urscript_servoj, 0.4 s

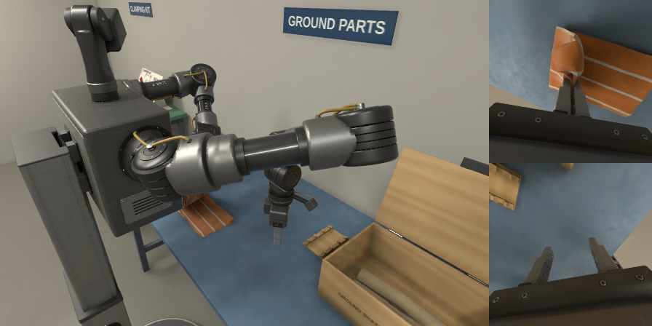R joints 110 45 -128 139 -64 -7 49, 360 -302 192, 0 0 -100, -78 -63 0, 60. L joints 95 -1 -127 123 -72 -5 31, 350 157 111, 0 33 -95, 0 -95 -33, 3. Torso joints 865. Base. Camera -119 -760 803, 53 69 -49, 79 -62 -1
servoj([1.9238, 0.7895, -2.2255, 2.4299, -1.1181, -0.1271, 0.8498]) # right
rq_move(117) # right
servoj([1.6642, -0.0211, -2.2206, 2.1452, -1.2484, -0.0872, 0.5335]) # left
rq_move(247) # left
set_torso([0.865])
set_base([0.000, 0.000, 0.0000])

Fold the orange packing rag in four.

servoj([1.5974, -0.1801, -2.2216, 1.9706, -1.2918, -0.0219, 0.5392]) # left
rq_move(255) # left
set_base([0.000, 0.000, -0.0004])
